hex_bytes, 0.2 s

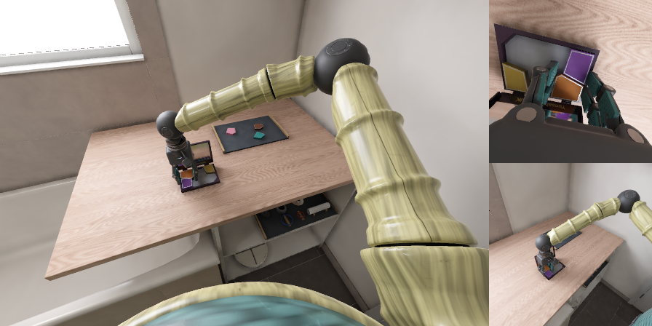R -226 572 526, 1 100 0, -96 0 -28, 52. Camera 601, 0 69 72, 100 0 0

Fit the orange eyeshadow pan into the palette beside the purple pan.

7FD8058007FE7FE7F266D
